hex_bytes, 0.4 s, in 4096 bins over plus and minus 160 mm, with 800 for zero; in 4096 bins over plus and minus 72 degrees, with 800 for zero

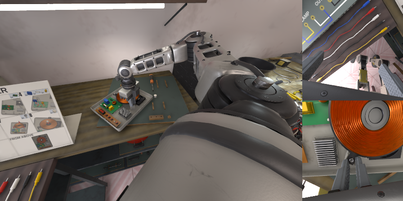R -105 415 395, 0 100 0, 45 0 89, 13. L -468 208 -91, 0 100 0, 62 0 79, 110. Base. Head -52 45. Camera 1289, 0 71 71, 100 0 0

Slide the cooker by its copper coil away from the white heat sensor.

7FE80178E800800800E14800800800800800800000800800800800800
